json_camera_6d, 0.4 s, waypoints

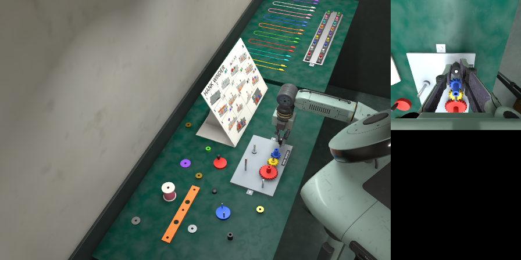R 361 37 1722, 5 69 73, 90 28 -33, 17. Base. Camera 1361, -6 -68 -73
{"arm": {"position": [0.361, 0.037, 1.722], "rotation": [0.426, -0.673, 0.604, 0.903, 0.277, -0.329], "gripper": 0.017}, "base": [0.000, 0.000, 0.000]}

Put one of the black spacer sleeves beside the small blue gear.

{"arm": {"position": [0.361, 0.045, 1.730], "rotation": [0.426, -0.674, 0.604, 0.903, 0.277, -0.328], "gripper": 0.000}, "base": [0.000, 0.000, 0.000]}
